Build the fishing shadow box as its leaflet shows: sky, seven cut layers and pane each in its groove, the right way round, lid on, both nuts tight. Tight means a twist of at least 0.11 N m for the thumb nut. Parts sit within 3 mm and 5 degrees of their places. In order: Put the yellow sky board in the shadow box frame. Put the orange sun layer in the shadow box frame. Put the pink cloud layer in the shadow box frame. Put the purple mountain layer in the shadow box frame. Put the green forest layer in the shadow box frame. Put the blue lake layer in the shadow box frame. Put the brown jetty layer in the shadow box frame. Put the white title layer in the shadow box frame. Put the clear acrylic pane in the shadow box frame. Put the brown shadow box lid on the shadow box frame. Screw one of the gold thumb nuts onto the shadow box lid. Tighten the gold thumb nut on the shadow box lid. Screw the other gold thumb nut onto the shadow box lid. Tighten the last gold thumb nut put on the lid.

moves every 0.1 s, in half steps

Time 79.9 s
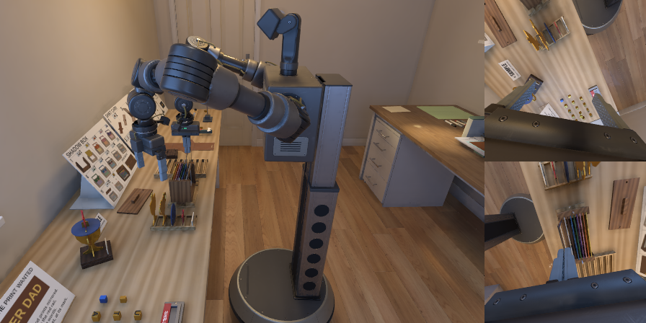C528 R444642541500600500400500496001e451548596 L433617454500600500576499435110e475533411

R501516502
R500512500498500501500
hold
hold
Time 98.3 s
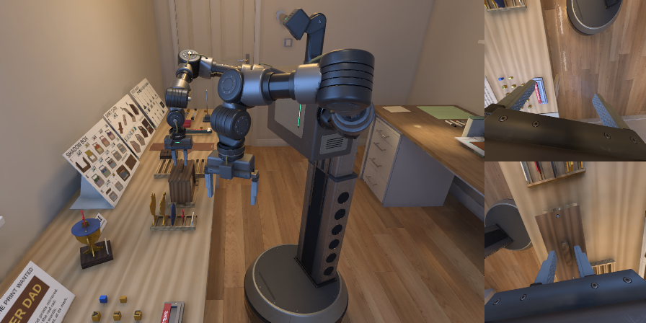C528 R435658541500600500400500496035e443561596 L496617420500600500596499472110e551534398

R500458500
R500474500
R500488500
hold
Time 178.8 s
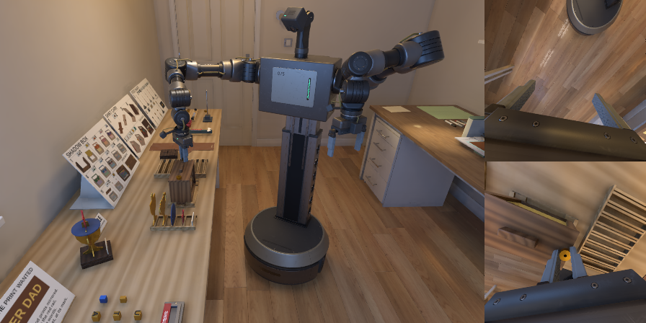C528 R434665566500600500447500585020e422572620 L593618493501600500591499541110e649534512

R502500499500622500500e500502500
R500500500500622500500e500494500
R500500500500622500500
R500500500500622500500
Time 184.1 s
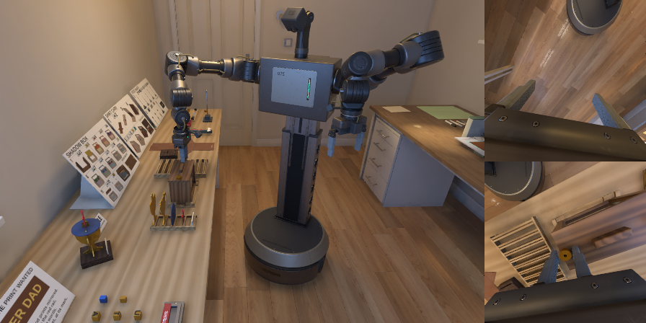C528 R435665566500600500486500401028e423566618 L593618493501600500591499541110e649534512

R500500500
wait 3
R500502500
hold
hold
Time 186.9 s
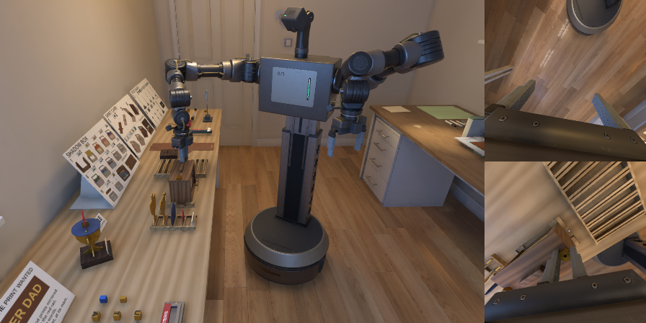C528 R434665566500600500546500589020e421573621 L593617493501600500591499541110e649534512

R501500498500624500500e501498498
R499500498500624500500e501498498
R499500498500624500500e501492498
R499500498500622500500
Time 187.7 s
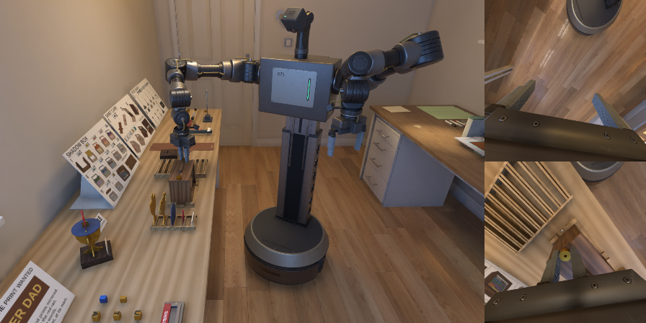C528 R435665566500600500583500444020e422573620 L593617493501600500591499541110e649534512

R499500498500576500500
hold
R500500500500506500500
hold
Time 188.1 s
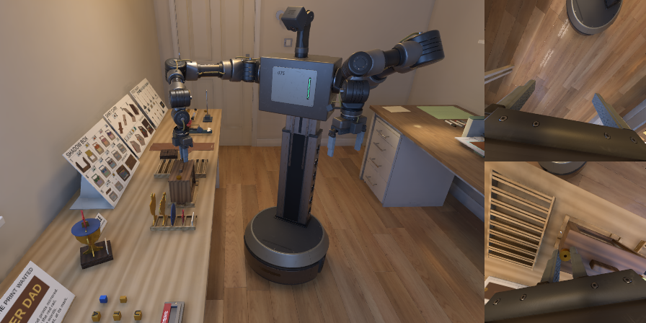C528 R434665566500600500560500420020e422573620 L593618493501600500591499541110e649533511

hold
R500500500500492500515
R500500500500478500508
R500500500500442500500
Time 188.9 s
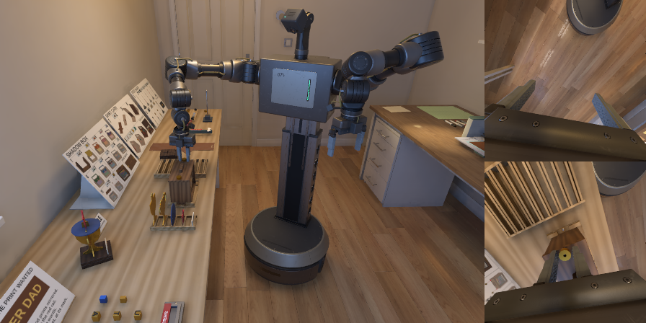C528 R434665566500600500600500495028e422571620 L593617493501600500591500541110e649534512

R501500502500378500500
R500500500500378500500
R500500500500378500500
R500500500500376500500e505480495
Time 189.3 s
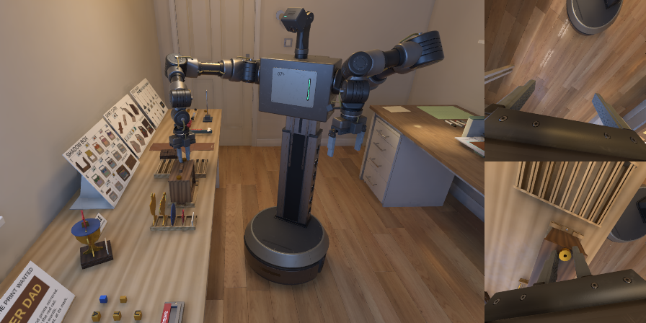C528 R434666566500600500571500571028e423568619 L593618493501600500591499541110e649534512

R500500500500376500500
R501500502501378502500e500498500
R502498499500378500500
R500500500500378500500
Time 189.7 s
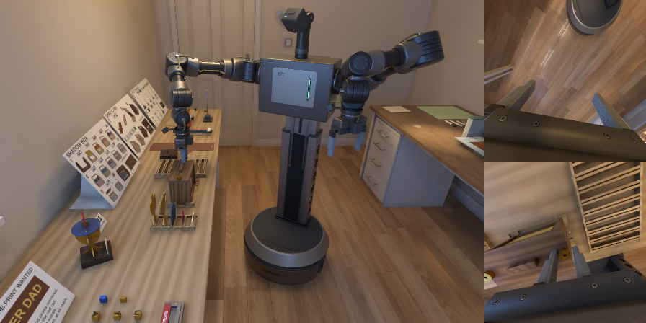C528 R435666566500600500495500600028e423567618 L593617493501600500591499541110e649534512

R498500501500378500500e499500502
R500500500500378500500
R500500500500378500500
R500500500500378500500e499502502
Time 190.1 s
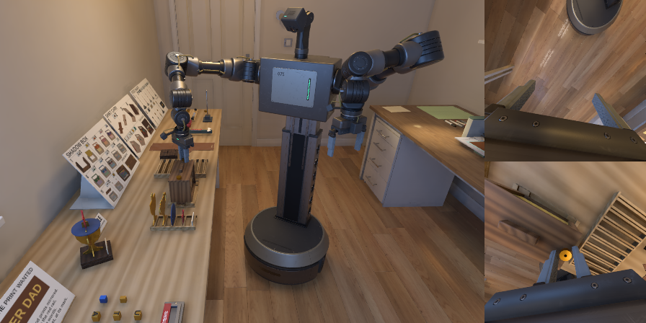C528 R434666566500600500423500564028e423566618 L593617493501600500591499541110e649534512

R500498500500376500500
R501500502500376500500
R500500500500376500500e499500502
R500500500500378500500
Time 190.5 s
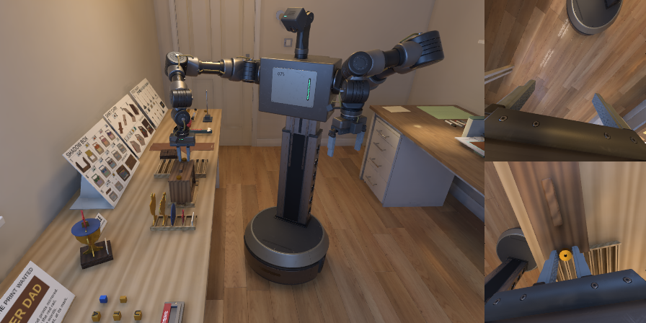C528 R435666566500600500401500484028e423566618 L593617493501600500591499541110e649534512

R500500500500378500500
R500500500500378500500e499500502
R502500499500378500500
R500500500500378500500
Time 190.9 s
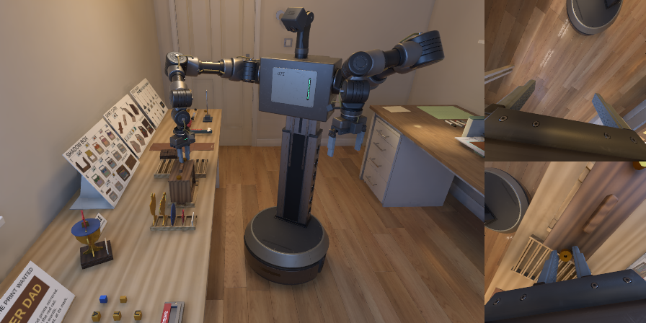C528 R435666566500600500445500416028e423566618 L593617493501600500591499541110e649534512

R500498500500386500500
R500498500500424500500
hold
hold
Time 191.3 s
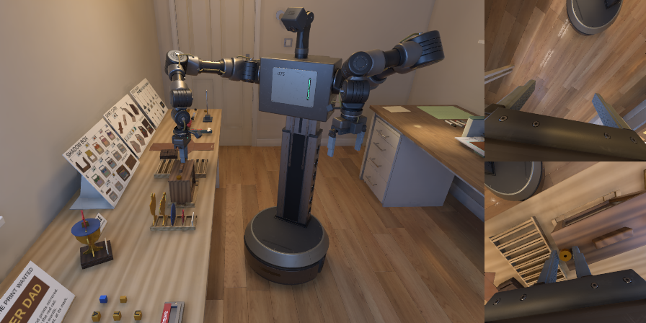C528 R435665566500600500486500401028e424565618 L593618493501600500591499541110e649534512

hold
R500500500500508500488
R500500500500520500500
R500500500500552500500
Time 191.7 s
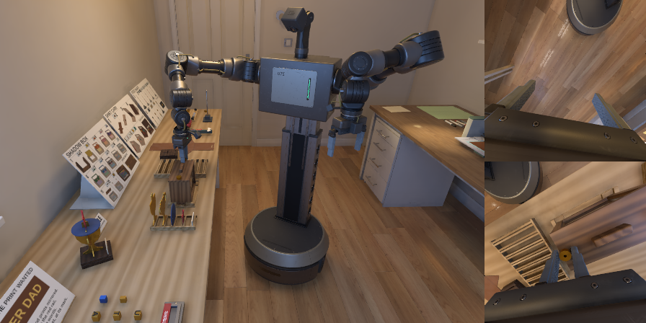C528 R434666566500600500477500403021e423565618 L593617493501600500591499541110e649534512

R501500502500586500500
R500500500500606500500
R500500500500612500500
R500500500500612500494
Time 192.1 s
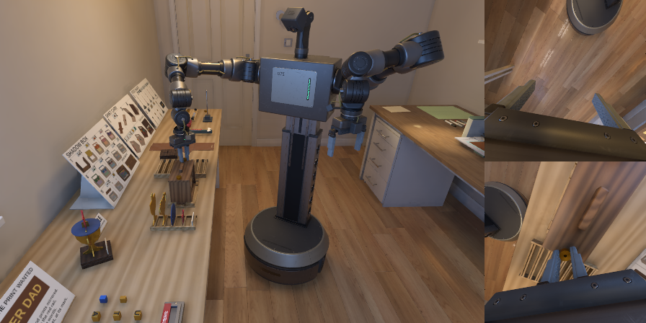C528 R434666566500600500420500441020e423568619 L593617493501600500591499541110e649534512

R500500500500610500500e497508505
R501500502498610501500
R502500501498610501500
R500500500500612500500
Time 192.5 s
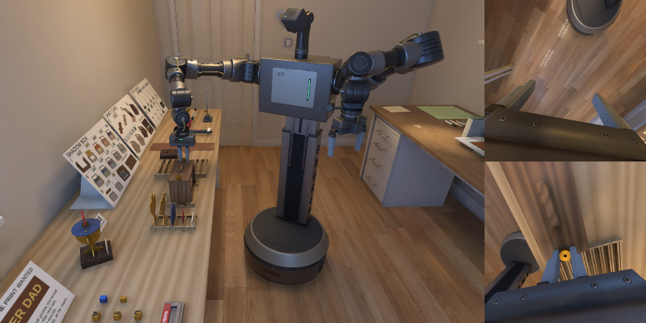C528 R434666566500600500401500512020e422571620 L593618493501600500591499541110e649534512

R500500500500610500500
R500500500500610500500e497510503
R502502499500610500500
R502502499500612500500e500504500
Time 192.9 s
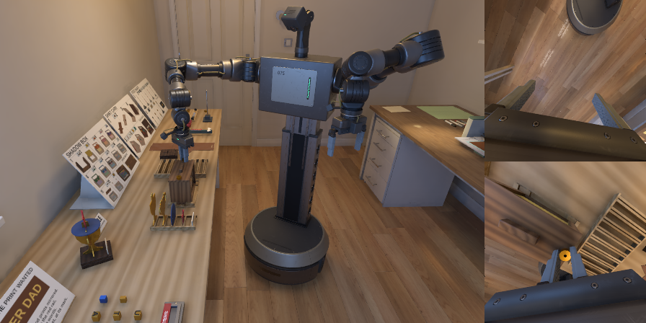C528 R434666566500600500435500576020e422573620 L593617493501600500591499541110e649533511

R502502499500610500500e500496500
R502502499500612500500
R502502499500610500500
R500502500498610501500e499498502
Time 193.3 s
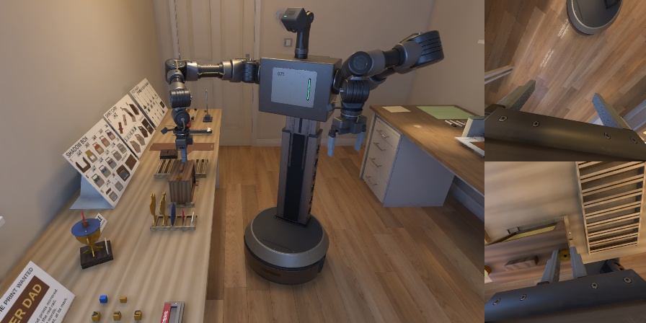C528 R434666566500600500506500600020e422574620 L593617493501600500591499541110e649534512

R500502500498610501500e499490502
R500502500500610500500
R500502500500604500500
R500502500500568500500
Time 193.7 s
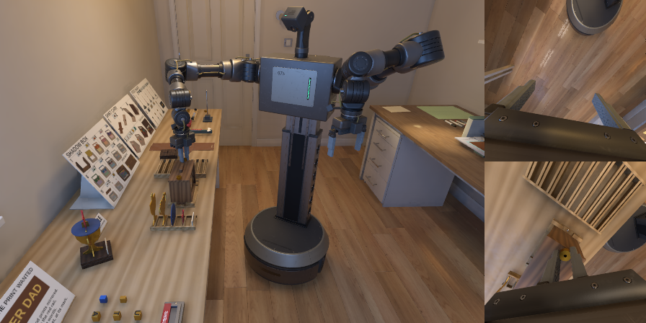C528 R434666566500600500570500572020e422574620 L593618493501600500591499541110e649534512

hold
R500502500500506500500
hold
hold
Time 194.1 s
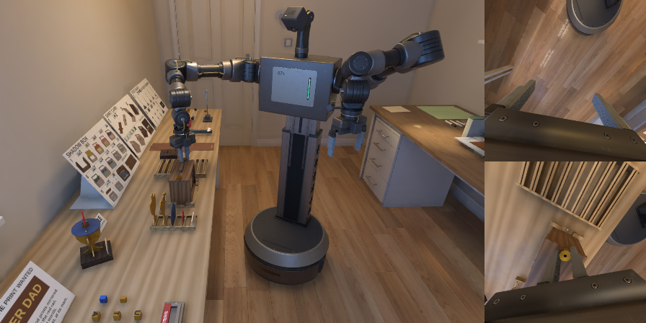C528 R434666566500600500574500567020e421574620 L593617493501600500591499541110e649534512

R500502500500546500500e500490500
R500502500500592500500e501488498
R500502500498618501500
R500502500498622501500e497504505
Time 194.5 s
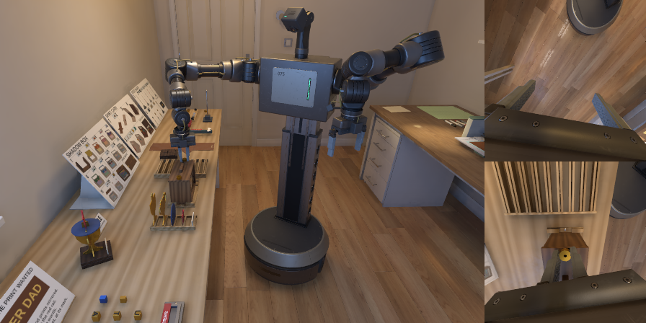C528 R435666566499600500599501515020e422573620 L593617493501600500591500541110e649534512

R500502500499622498500e499496502
R500500500499624498500
R500500500500626500500e500502500
R500500500500616500500
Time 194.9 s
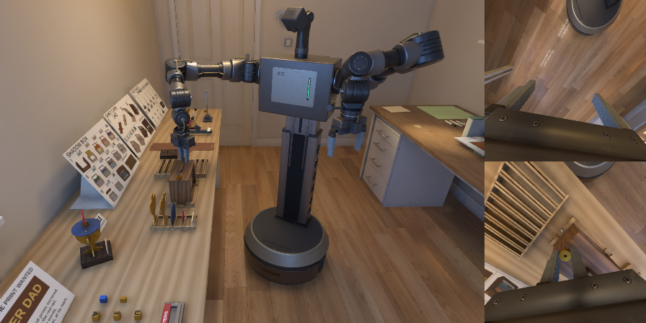C528 R435666566500600500577500437021e422574620 L593618493501600500591499541110e649534512

R500500500500576500500
R500500500500534500500
R500500500500508500492
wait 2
R500500500500500500504
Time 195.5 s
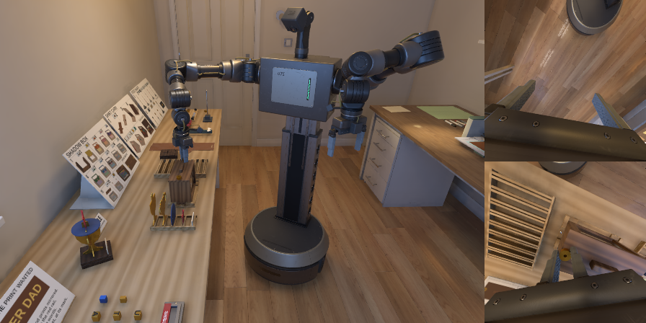C528 R435666566500600500560500420021e421574621 L593617493501600500591499541110e649534512

hold
hold
R500500500500500500514
R500500500500500500513
hold
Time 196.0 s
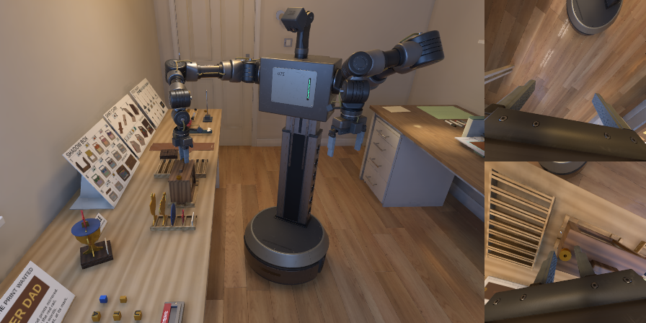C528 R435666566500600500560500420034e421574620 L593617493501600500591499541110e649534512

hold
R500486500
R502464501
R506442500500492500500e502452506
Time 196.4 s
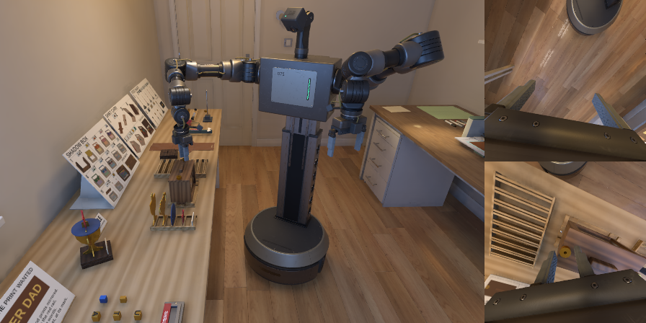C528 R435662566500600500561500420034e421573621 L593618493501600500591499541110e649534512

R515430500500478500500e507434502
R521424501500468500500e512426499
R527428501500464500500e513436501
R527434501500464500500e513442501
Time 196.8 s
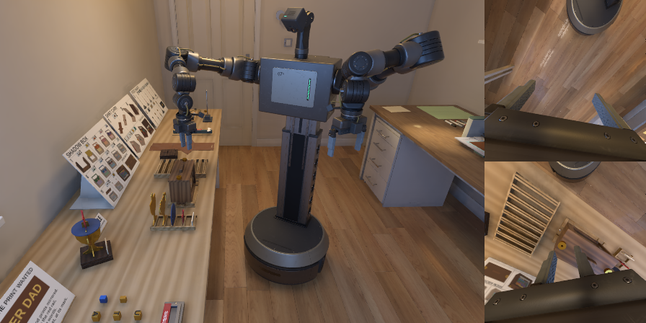C528 R439647566500600499576500435034e423560622 L593618493501600500591499541110e649534512

R525446502500468500500e515444500
R519462501502478499500e514456496
R511482501502490499500
hold
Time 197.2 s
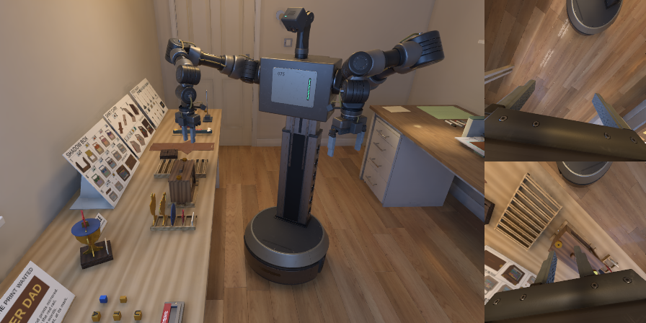C528 R442641566500600500584500446034e425552621 L593617493501600500591499541110e649534512

hold
R498500501
hold
hold
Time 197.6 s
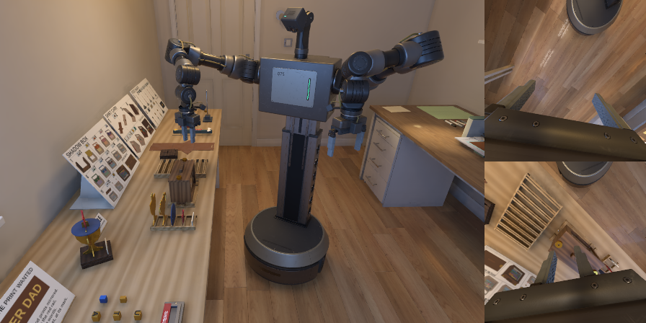C528 R442641566500600500584500446034e425552621 L593617493501600500591499541110e649534512

hold
hold
hold
hold
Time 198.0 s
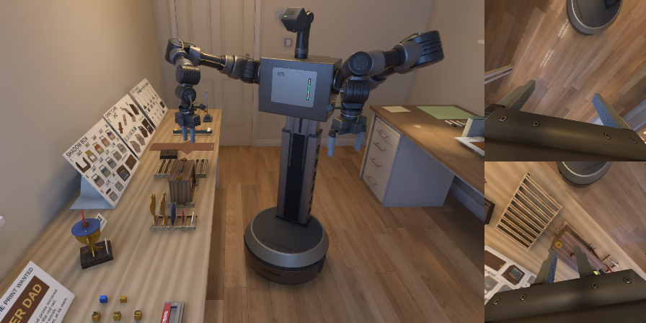C528 R442641566500600500584500446034e425552621 L593617493501600500591499541110e649534512

hold
hold
hold
hold
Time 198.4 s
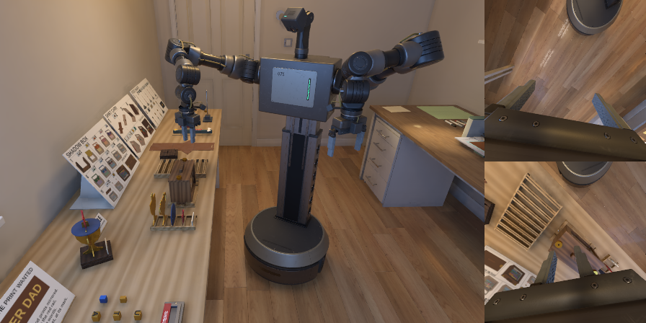C528 R442641566500600500584500445034e425552621 L593617493501600500591499541110e649534512

done
